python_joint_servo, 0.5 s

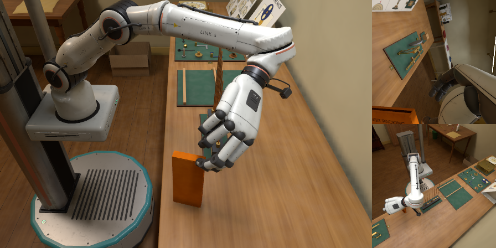R joints 23 44 49 -99 126 6, 545 -419 249, -65 -6 -76, 1 -100 8, 48, tips 21 32 176, 34 101 178, 9 102 178, -14 57 94, -30 55 85. Torso joints 430. Base. Camera 497 -870 743, 0 74 -67, 100 1 1
arm.servo_j([0.400, 0.775, 0.852, -1.731, 2.199, 0.100])
arm.gripper.move(0.048)
arm.move_thumb(0.021, 0.032, 0.176)
arm.move_index(0.034, 0.101, 0.178)
arm.move_middle(0.009, 0.102, 0.178)
arm.move_ring(-0.014, 0.057, 0.094)
arm.move_little(-0.030, 0.055, 0.085)
torso.move(0.430)
base.move(0.000, 0.000, 0.000)

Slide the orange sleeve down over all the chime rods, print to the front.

arm.servo_j([0.421, 0.927, 0.625, -1.776, 2.447, 0.020])
arm.move_thumb(0.022, 0.031, 0.177)
arm.move_index(0.034, 0.100, 0.178)
